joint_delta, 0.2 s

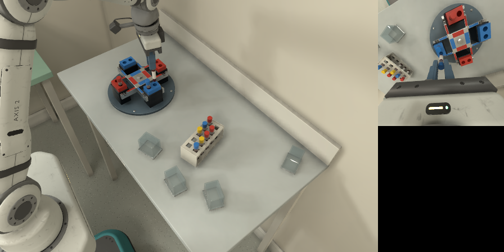R joints -30 27 97 0 56 41, 533 267 179, 0 0 -100, 20 98 0, 14. Torso joints 515. Base. Camera 230 -432 818, 33 52 -79, 85 -53 1

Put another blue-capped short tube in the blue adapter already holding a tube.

R500502504500493500494 B500500500
